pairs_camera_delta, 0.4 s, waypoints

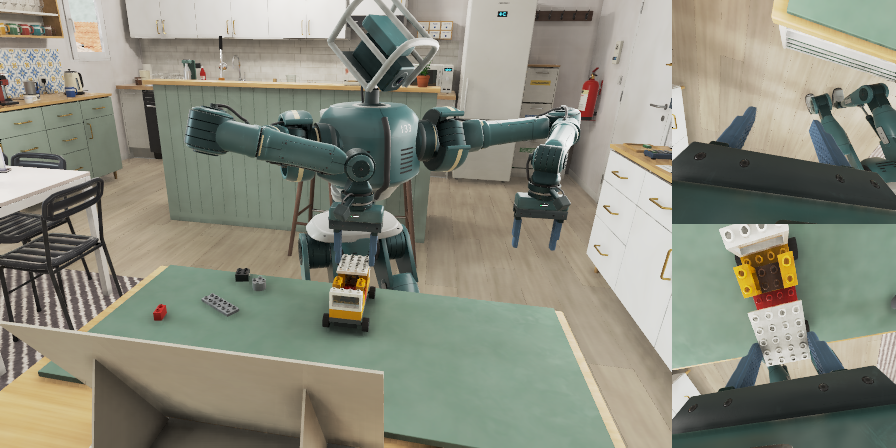R 42 76 991, -2 94 35, -98 -8 16, 63. L 481 47 1098, 0 93 37, -99 -7 16, 75. Base. Camera 546, 1 -93 -36

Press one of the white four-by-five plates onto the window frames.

R: position x=+1 y=+0 z=+1 rotation rx=+0.6 ry=+0.0 rz=-0.1 grip=-11 | L: position x=+0 y=+0 z=+0 | base forward=+0 left=+0 turn_left=+0.0
